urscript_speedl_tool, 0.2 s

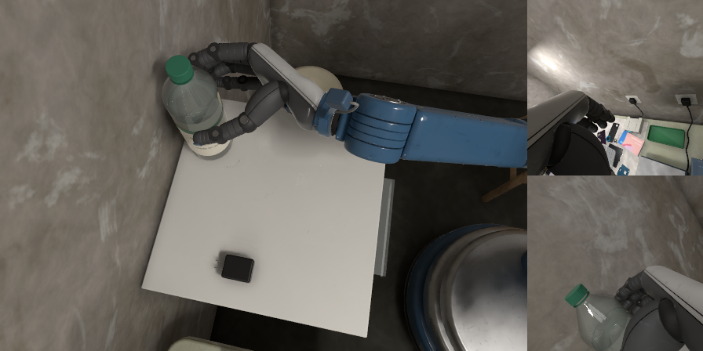R -128 502 294, -95 26 -20, -21 -2 98, 99, tips 22 7 177, 30 128 178, 6 127 178, -18 126 172, -39 132 153. L 0 314 -370, 0 100 0, 83 0 55, 136, tips 21 15 175, 30 -148 177, 6 -149 178, -18 -150 173, -40 -147 146. Camera 1531, -5 95 32, 100 5 0

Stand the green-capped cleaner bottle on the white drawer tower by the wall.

speedl(in_tool([-0.018, 0.002, -0.068, 0.00, 0.00, 0.00]), a=5) # right
rq_move(59) # right
set_thumb([0.000, -0.014, 0.001]) # right
set_index([0.000, 0.015, 0.000]) # right
set_middle([0.000, 0.013, 0.000]) # right
set_ring([0.000, 0.013, 0.000]) # right
set_little([-0.004, 0.013, -0.002]) # right
speedl(in_tool([0.000, 0.000, 0.000, 0.00, 0.00, 0.00]), a=5) # left
rq_move(0) # left
set_thumb([0.000, 0.000, 0.000]) # left
set_index([0.000, 0.000, 0.000]) # left
set_middle([0.000, 0.000, 0.000]) # left
set_ring([0.000, 0.000, 0.000]) # left
set_little([0.000, 0.000, 0.000]) # left
